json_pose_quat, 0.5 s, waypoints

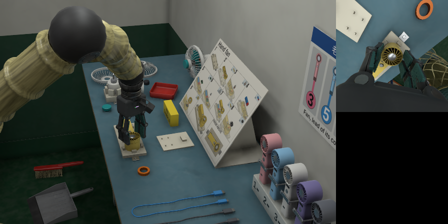R 592 -276 64, 0 1 -100, -100 -4 0, 52. Base. Camera -120 -1375 929, 53 68 -51, 79 -61 2
{"arm": {"position": [0.592, -0.276, 0.064], "rotation": [0.003, -0.722, 0.692, 0.003], "gripper": 0.052}, "base": [0.000, 0.000, 0.000]}

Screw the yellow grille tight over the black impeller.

{"arm": {"position": [0.593, -0.277, 0.063], "rotation": [0.003, -0.716, 0.698, 0.001], "gripper": 0.063}}
